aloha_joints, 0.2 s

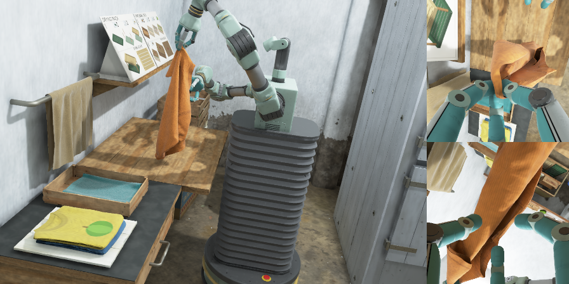R joints 67 33 -50 122 -109 56 75, 447 54 1124, 15 95 -28, -99 16 0, 45, tips 0 -30 146, 27 16 146, -27 15 146. L joints 153 34 -111 75 -94 122 -147, 466 224 1364, 34 -14 -93, -79 -58 -20, 0, tips 0 9 148, 5 -5 148, -4 -5 148. Torso joints 329. Base. Camera 106 1920 1593, 9 -93 -35, -98 -14 11
[2.665, 0.601, -1.935, 1.301, -1.638, 2.134, -2.572, 0.00, 0.000, 0.009, 0.148, 0.005, -0.005, 0.148, -0.004, -0.005, 0.148, 1.161, 0.583, -0.873, 2.136, -1.902, 0.983, 1.307, 0.32, 0.000, -0.030, 0.146, 0.027, 0.016, 0.146, -0.027, 0.015, 0.146, 0.329, 0.000, 0.000, 0.000]

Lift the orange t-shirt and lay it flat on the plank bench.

[2.666, 0.601, -1.935, 1.300, -1.638, 2.135, -2.573, 0.29, 0.000, -0.021, 0.127, -0.027, 0.016, 0.117, 0.029, 0.016, 0.116, 1.154, 0.563, -0.884, 2.150, -1.929, 0.976, 1.327, 0.26, 0.000, -0.025, 0.145, 0.021, 0.012, 0.144, -0.021, 0.012, 0.145, 0.329, 0.000, 0.000, 0.000]
